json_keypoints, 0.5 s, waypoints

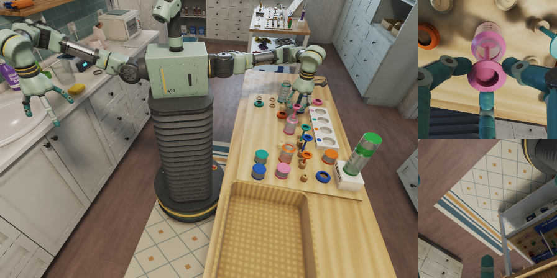R 321 -468 302, 0 0 -100, 0 100 0, 142, tips 0 -82 147, 71 41 147, -71 41 147. L 221 551 176, -1 0 -100, 91 42 0, 37, tips 0 26 146, 23 -14 146, -23 -14 146. Base. Camera 1047 31 780, -73 8 -68, 12 99 0
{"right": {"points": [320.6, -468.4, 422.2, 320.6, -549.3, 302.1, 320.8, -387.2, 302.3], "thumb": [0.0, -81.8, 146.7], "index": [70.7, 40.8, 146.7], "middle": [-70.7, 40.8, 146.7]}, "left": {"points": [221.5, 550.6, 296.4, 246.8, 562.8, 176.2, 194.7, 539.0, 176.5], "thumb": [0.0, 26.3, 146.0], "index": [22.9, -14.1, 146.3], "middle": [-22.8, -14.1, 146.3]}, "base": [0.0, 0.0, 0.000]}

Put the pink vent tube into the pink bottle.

{"right": {"points": [320.6, -468.8, 422.1, 320.9, -549.9, 302.2, 321.0, -387.8, 302.1]}, "left": {"points": [221.4, 550.0, 241.8, 240.4, 559.0, 121.8, 201.7, 541.2, 121.9], "thumb": [0.0, 22.5, 145.3], "index": [17.1, -11.3, 144.3], "middle": [-17.1, -11.3, 144.3]}, "base": [0.0, -0.1, -0.001]}
